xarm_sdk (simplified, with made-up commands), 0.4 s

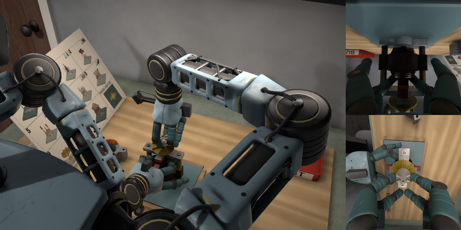R 456 -100 192, 0 0 -100, 100 0 0, 25, tips 19 -21 131, 19 20 131, -19 9 127, -19 -8 128. L 442 -80 100, 89 -6 -45, 6 100 0, 112, tips 19 64 132, 19 -71 129, -19 -17 131, -19 17 131. Base. Camera -116 -324 780, 72 27 -64, 34 -94 -1
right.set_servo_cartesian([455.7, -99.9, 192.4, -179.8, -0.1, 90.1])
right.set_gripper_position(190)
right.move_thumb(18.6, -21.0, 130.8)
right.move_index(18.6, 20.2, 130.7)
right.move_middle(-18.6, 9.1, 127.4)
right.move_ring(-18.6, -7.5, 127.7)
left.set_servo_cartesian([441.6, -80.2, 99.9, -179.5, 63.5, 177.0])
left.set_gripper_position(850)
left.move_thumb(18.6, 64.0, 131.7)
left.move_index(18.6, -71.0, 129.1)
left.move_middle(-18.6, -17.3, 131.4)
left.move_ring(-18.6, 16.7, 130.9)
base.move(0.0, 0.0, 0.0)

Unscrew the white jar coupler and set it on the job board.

right.set_servo_cartesian([456.5, -99.9, 207.0, -179.8, -0.1, 90.0])
right.set_gripper_position(77)
right.move_thumb(18.6, -14.6, 128.9)
right.move_index(18.6, 9.1, 127.3)
right.move_middle(-18.6, 8.9, 127.4)
right.move_ring(-18.6, -8.1, 127.7)
left.set_servo_cartesian([442.1, -79.7, 95.3, -179.7, 62.9, 176.8])
left.move_thumb(18.9, 64.0, 131.3)
left.move_index(18.6, -71.1, 129.0)
left.move_middle(-18.6, 0.1, 124.7)
left.move_ring(-18.6, -0.3, 124.6)
base.move(-0.2, -0.2, 0.0)
